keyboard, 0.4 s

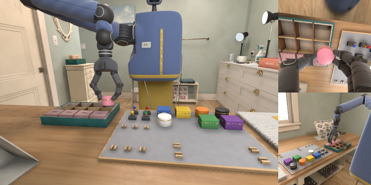R -154 191 675, -1 99 -14, 100 -1 -10, 46, tips 0 -34 176, 15 34 178, -15 34 178. Base. Camera 1059, -1 26 97, 100 2 0

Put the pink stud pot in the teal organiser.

> a12 f14 w4 e2 x15
